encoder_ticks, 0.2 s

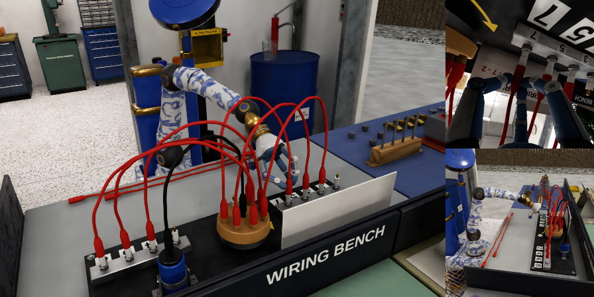R joints -27 7 -3 100 -47 24 -23, 635 178 104, 85 5 -53, 3 99 15, 12, tips 0 -21 145, 7 7 144, -7 9 142. Torso joints 267. Base. Camera 1258 -284 592, -82 36 -45, 42 91 -4
1738,2128,2012,3188,1508,2316,1782,12,0,-21,145,7,7,144,-7,9,142,267,0,0,2048

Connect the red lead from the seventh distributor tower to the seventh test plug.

1739,2116,2015,3191,1516,2322,1772,13,0,-22,145,8,8,144,-8,9,142,267,0,0,2048
